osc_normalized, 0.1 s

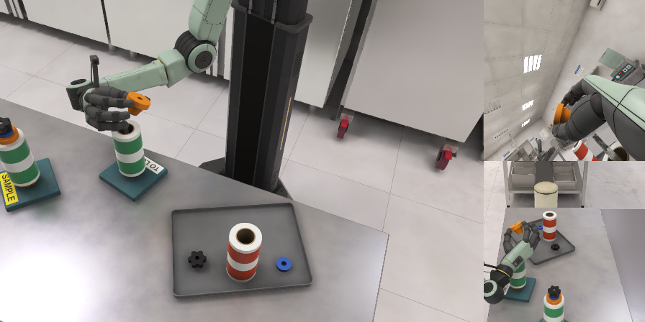R 543 70 284, -36 91 20, 88 25 41, 55, tips 21 26 150, 27 90 151, 6 109 150, -16 110 145. Camera 1019 675 917, -57 -37 -73, -60 80 7

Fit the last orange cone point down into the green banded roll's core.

[0.008, -0.045, -0.008, 0.027, 0.114, -0.003, 0.30, 0.000, 0.000, 0.000, 0.000, 0.000, 0.000, 0.000, 0.000, 0.000, 0.000, 0.000, 0.000]
